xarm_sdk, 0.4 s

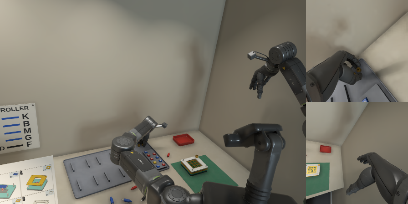R 545 -85 1293, 0 0 -100, 100 -1 0, 96, tips 15 -12 123, 21 106 124, 4 106 125, -13 107 122, -28 104 102. L 692 419 819, -1 0 -100, -89 -46 1, 21, tips 15 -29 124, 23 -65 126, 6 -65 125, -10 -40 66, -21 -39 60. Base. Camera -459 280 1599, 92 8 -39, 14 -99 10
right.set_servo_cartesian([545.2, -85.2, 1293.5, 179.8, 0.0, 89.7])
right.set_gripper_position(850)
right.move_thumb(14.9, -12.0, 123.1)
right.move_index(21.1, 105.6, 124.2)
right.move_middle(3.9, 106.3, 125.3)
right.move_ring(-12.5, 106.7, 121.6)
right.move_little(-28.1, 104.4, 102.2)
left.set_servo_cartesian([692.2, 418.7, 819.4, 179.6, 0.2, -62.9])
left.set_gripper_position(189)
left.move_thumb(14.5, -28.9, 123.8)
left.move_index(23.5, -65.3, 125.5)
left.move_middle(6.3, -65.3, 125.1)
left.move_ring(-9.9, -40.3, 66.2)
left.move_little(-21.5, -38.8, 59.8)
base.move(0.0, 0.0, 0.0)

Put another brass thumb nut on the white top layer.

right.set_servo_cartesian([544.9, -84.9, 1293.6, 179.9, 0.0, 89.7])
left.set_servo_cartesian([691.4, 418.8, 819.2, 179.7, 0.2, -62.8])
left.set_gripper_position(145)
left.move_thumb(14.5, -31.9, 124.8)
left.move_index(23.5, -60.3, 125.5)
left.move_middle(6.3, -60.3, 125.1)
left.move_ring(-9.9, -40.4, 66.2)
left.move_little(-21.6, -38.8, 59.5)
